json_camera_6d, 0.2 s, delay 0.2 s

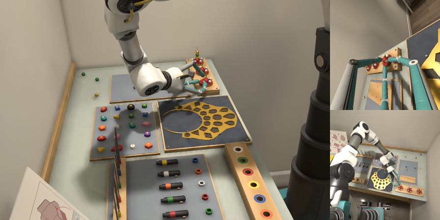R 129 -107 1314, 63 -7 77, -21 94 26, 21, tips 0 -17 199, 15 8 200, -15 8 200. Base. Camera 658, -4 -85 -53
{"arm": {"position": [0.129, -0.107, 1.314], "rotation": [0.746, 0.321, -0.584, -0.206, 0.945, 0.255], "gripper": 0.021, "thumb": [0.000, -0.017, 0.199], "index": [0.015, 0.008, 0.200], "middle": [-0.015, 0.008, 0.200]}, "base": [0.000, 0.000, 0.000]}

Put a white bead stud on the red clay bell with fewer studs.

{"arm": {"position": [0.127, -0.106, 1.311], "rotation": [0.745, 0.321, -0.585, -0.206, 0.944, 0.256], "gripper": 0.025, "thumb": [0.000, -0.025, 0.199], "index": [0.016, 0.009, 0.199], "middle": [-0.016, 0.009, 0.199]}, "base": [0.000, 0.000, 0.000]}
